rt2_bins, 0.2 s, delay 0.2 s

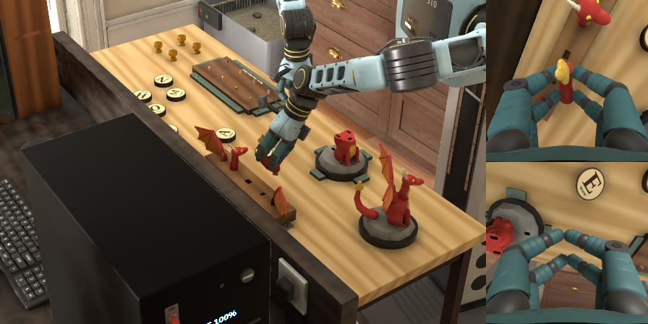R 373 -121 897, -4 1 -100, 45 -89 -3, 0, tips 19 -11 127, 19 4 125, -19 7 126, -19 -6 125. L 504 19 858, 40 -12 -91, -72 -65 -23, 7, tips 19 11 130, 19 -12 131, -19 -14 131, -19 14 130. Base. Camera 1100 1446 1931, -29 -77 -57, -94 35 -1

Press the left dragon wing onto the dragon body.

0 159 124 129 124 130 187 192 128 128 128 128 128 128 128 128 128 128 128 128 100 113 128 128 126 107 255 128 128 128 128 128 128 128 128 128 128 128 128 128 128 128
